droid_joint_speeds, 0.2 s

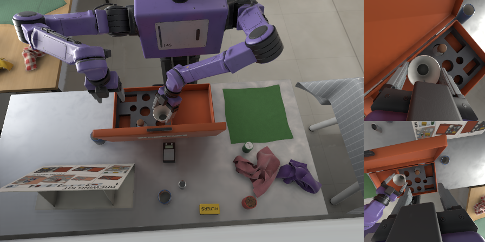R joints 138 70 69 123 -18 -128 99, 380 -270 363, 0 0 -100, -1 -100 0, 69. L joints 119 2 58 122 -103 -45 94, 346 -108 138, 28 -38 -88, -79 -61 1, 80. Torso joints 839. Base. Camera 817 -49 1111, -40 2 -92, 8 100 -1

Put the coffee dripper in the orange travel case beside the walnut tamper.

[0.00, 0.01, 0.00, 0.00, 0.00, -0.01, 0.00, 0.26, -0.15, -0.28, -0.03, -0.23, -0.08, -0.13, 0.27, 0.21, 0.000, 0.000, 0.000, 0.00]
